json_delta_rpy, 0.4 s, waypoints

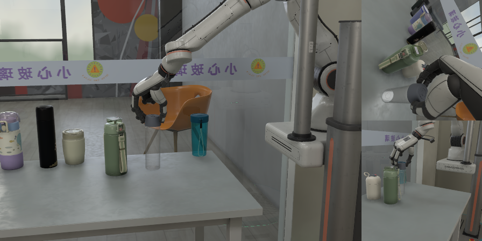R 274 603 204, 30 -17 -94, 50 87 0, 51, tips 22 27 177, 34 99 178, 8 99 178, -14 57 92, -30 56 83. Camera -1276 776 541, 96 -18 -22, -18 -98 0

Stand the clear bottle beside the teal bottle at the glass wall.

{"arm": {"position": {"x": -0.3, "y": 0.0, "z": 19.9}, "grip": 0.26, "thumb": {"thumb_x": 1.7, "thumb_y": 27.6, "thumb_z": -5.7}, "index": {"index_x": -1.7, "index_y": -13.2, "index_z": -3.1}, "middle": {"middle_x": 0.2, "middle_y": -15.0, "middle_z": -5.0}, "ring": {"ring_x": -1.0, "ring_y": -0.1, "ring_z": -5.5}, "little": {"little_x": 1.1, "little_y": 1.2, "little_z": -5.5}}}
